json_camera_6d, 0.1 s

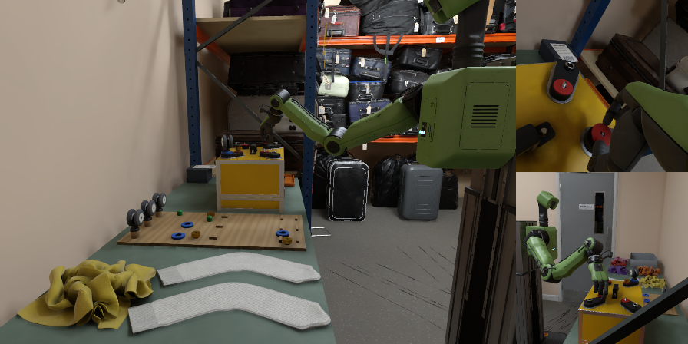R 39 -125 1416, 1 97 24, -36 -22 91, 15, tips 17 25 107, 18 66 108, 6 45 64, -10 42 57. Base. Camera 391, 0 -98 -20
{"arm": {"position": [0.039, -0.125, 1.416], "rotation": [-0.933, 0.099, -0.346, -0.360, -0.219, 0.907], "gripper": 0.015, "thumb": [0.017, 0.025, 0.107], "index": [0.018, 0.066, 0.108], "middle": [0.006, 0.045, 0.064], "ring": [-0.010, 0.042, 0.057]}, "base": [0.000, 0.000, 0.000]}

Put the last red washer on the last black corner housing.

{"arm": {"position": [0.039, -0.118, 1.416], "rotation": [-0.936, 0.097, -0.338, -0.352, -0.220, 0.910], "gripper": 0.000, "thumb": [0.017, 0.027, 0.106], "index": [0.018, 0.061, 0.106], "middle": [0.006, 0.045, 0.064], "ring": [-0.010, 0.042, 0.057]}, "base": [0.000, 0.000, 0.001]}
